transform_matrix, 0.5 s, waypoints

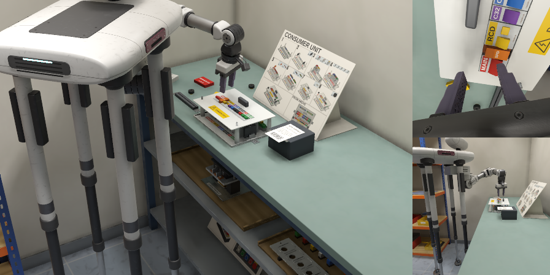R 511 -249 125, 13 15 -98, -95 30 -8, 44. Base. Camera -1425 -893 1077, 81 31 -50, 34 -94 -3
matrix: -0.282 -0.951 0.129 0.511 -0.942 0.300 0.151 -0.249 -0.182 -0.079 -0.980 0.125; gripper: 0.044
base: 0.000 0.000 0.000

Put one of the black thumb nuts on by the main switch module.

matrix: 0.385 -0.920 0.069 0.568 -0.922 -0.380 0.078 -0.148 -0.046 -0.094 -0.995 0.112
